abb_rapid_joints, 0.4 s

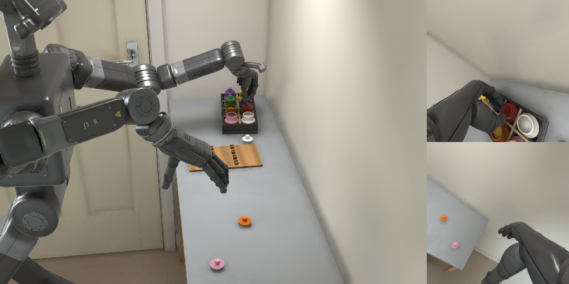R joints 3 119 14 124 98 -58 44, 383 -327 339, 0 0 -100, 100 0 0, 96, tips 15 -12 123, 21 106 124, 4 106 125, -13 107 122, -28 104 102. L joints 54 34 -22 61 9 -87 50, 606 489 112, -4 1 -100, -58 -81 1, 18, tips 14 -30 124, 23 -62 125, 6 -63 125, -10 -42 58, -22 -40 53. Torso joints 345. Base. Camera 360 -1267 1030, 6 84 -53, 100 -7 -1
T_ROB_R: MoveAbsJ [3.5,118.7,14.5,124.2,98.5,-58.5,44.0], vmax, fine, tool0;
T_ROB_R: g_MoveTo 96.0;
T_ROB_R: Set_thumb [14.9,-12.0,123.1];
T_ROB_R: Set_index [21.1,105.6,124.2];
T_ROB_R: Set_middle [3.9,106.3,125.3];
T_ROB_R: Set_ring [-12.5,106.7,121.6];
T_ROB_R: Set_little [-28.2,104.4,102.2];
T_ROB_L: MoveAbsJ [54.4,33.6,-21.6,61.3,9.3,-87.2,49.7], vmax, fine, tool0;
T_ROB_L: g_MoveTo 17.8;
T_ROB_L: Set_thumb [14.4,-29.8,123.7];
T_ROB_L: Set_index [23.2,-62.2,124.6];
T_ROB_L: Set_middle [5.7,-63.0,125.2];
T_ROB_L: Set_ring [-10.3,-41.7,57.7];
T_ROB_L: Set_little [-21.7,-39.8,53.0];
Set_torso [345.0];
Set_base [0.0,0.0,0.0];

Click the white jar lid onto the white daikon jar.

T_ROB_R: MoveAbsJ [3.4,118.7,14.5,124.2,98.5,-58.4,44.0], vmax, fine, tool0;
T_ROB_L: MoveAbsJ [49.2,34.1,-21.0,75.5,15.3,-89.0,42.7], vmax, fine, tool0;
T_ROB_L: g_MoveTo 18.4;
T_ROB_L: Set_thumb [15.4,-29.8,124.7];
T_ROB_L: Set_index [23.2,-63.3,125.6];
T_ROB_L: Set_middle [6.7,-63.7,125.2];
T_ROB_L: Set_ring [-9.7,-39.0,63.4];
T_ROB_L: Set_little [-21.4,-39.1,57.6];
Set_base [-0.1,-0.1,0.0];
